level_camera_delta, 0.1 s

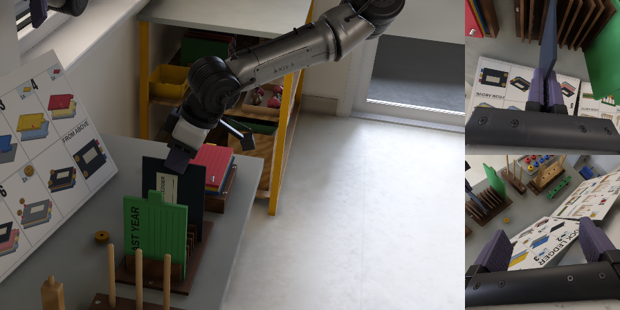R -354 377 1076, 28 57 -77, -73 -40 -55, 94. L -59 617 998, -34 94 4, -19 -3 -98, 4. Base. Camera 794, 4 51 86, 100 -7 0

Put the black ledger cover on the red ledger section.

L500491500500500500496 B500500500
